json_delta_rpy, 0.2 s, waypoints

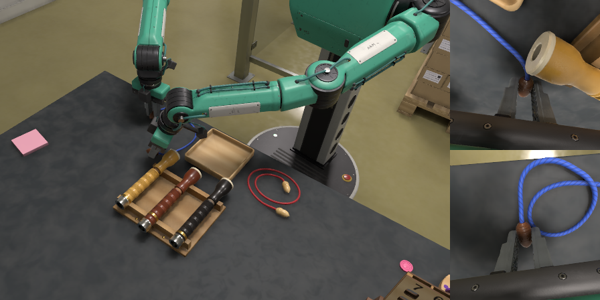R 644 -302 26, -1 0 -100, -21 98 0, 18. L 763 -169 38, 17 -35 -92, 90 43 0, 18. Camera 1279 442 883, -57 -40 -72, -64 77 8

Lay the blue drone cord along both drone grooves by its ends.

{"right": {"position": {"x": 3.6, "y": -6.7, "z": 24.7}, "rotation": {"roll": 0.4, "pitch": -0.3, "yaw": -1.5}, "grip": 0.00}, "left": {"position": {"x": -13.8, "y": 2.3, "z": 35.6}, "rotation": {"roll": 0.1, "pitch": 0.1, "yaw": 1.0}, "grip": 0.00}}
